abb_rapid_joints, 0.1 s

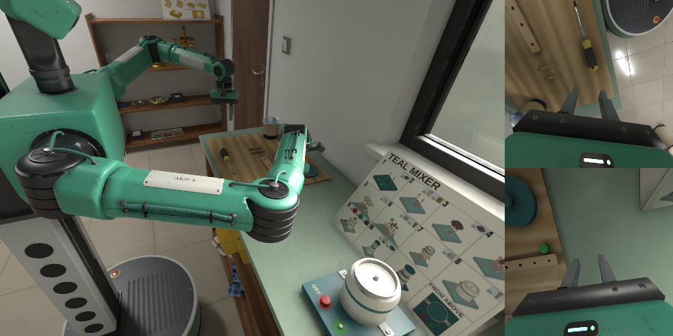R joints 85 27 -90 84 78 -82 57, 688 -118 80, 15 0 -99, 0 -100 0, 35. L joints 114 56 -113 109 101 -84 -68, 547 303 189, 0 1 -100, -88 48 0, 40. Torso joints 606. Base. Camera 275 -729 647, 30 76 -57, 94 -35 3
T_ROB_R: MoveAbsJ [84.6,27.4,-90.2,83.8,78.2,-82.0,57.2], vmax, fine, tool0;
T_ROB_R: g_MoveTo 35.4;
T_ROB_L: MoveAbsJ [114.3,55.9,-112.7,109.4,101.4,-83.8,-68.5], vmax, fine, tool0;
T_ROB_L: g_MoveTo 40.0;
Set_torso [605.8];
Set_base [0.0,0.0,0.0];

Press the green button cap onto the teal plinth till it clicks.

T_ROB_R: MoveAbsJ [84.9,20.1,-90.5,77.3,78.3,-81.9,58.0], vmax, fine, tool0;
T_ROB_L: MoveAbsJ [114.5,55.9,-112.6,109.4,101.6,-84.0,-68.5], vmax, fine, tool0;
Set_torso [604.0];
Set_base [0.1,0.0,0.0];
